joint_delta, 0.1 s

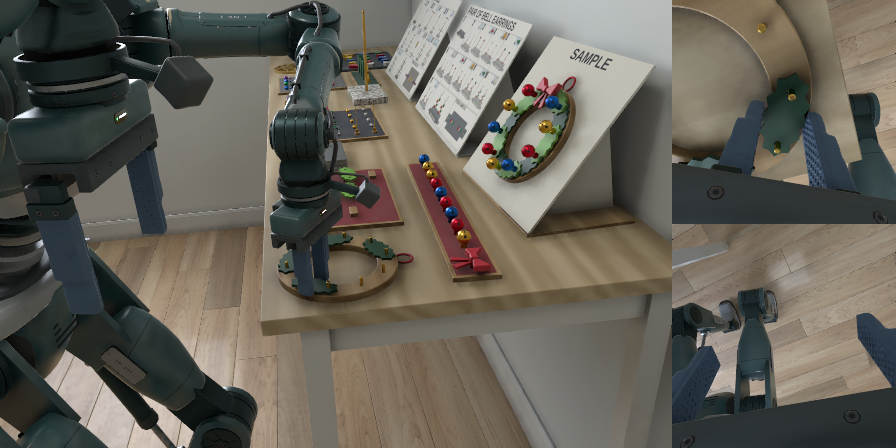R joints 114 79 -87 136 -67 105 -120, 281 -289 1044, 0 0 -100, 0 -100 0, 110. L joints 86 21 -105 110 81 -76 69, 364 35 825, 0 1 -100, -36 -93 -1, 33. Torso joints 359. Base. Camera 503 -670 1253, -13 89 -43, 99 11 -7

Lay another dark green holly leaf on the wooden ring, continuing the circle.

L499500499500499501500515 B500500500
